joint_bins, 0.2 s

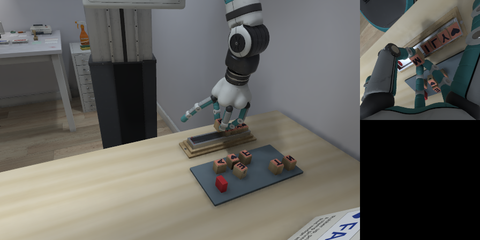R joints -30 59 97 7 34 14, 469 258 80, -18 -3 -98, 97 17 -18, 22, tips 0 -29 147, 111 -36 130, 8 11 147, -9 12 147, -111 -36 130. Torso joints 868. Camera 995 -22 441, -82 23 -52, 25 97 4

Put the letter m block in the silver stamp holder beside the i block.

129 134 123 133 127 124 13 128 128 128 128 128 128 128 128 128 128 128 128 128 128 128 128
